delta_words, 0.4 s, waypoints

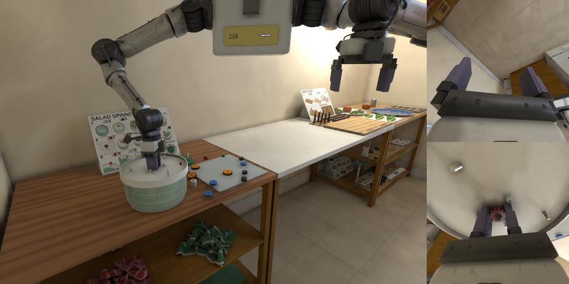R -228 355 788, 0 100 0, 6 0 100, 27. L 347 53 560, 0 100 0, 98 0 -18, 94. Base. Camera 498, 0 32 95, 100 1 0

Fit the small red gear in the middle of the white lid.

R down 1 tipaway 0 open 15 L right 0 B500500500
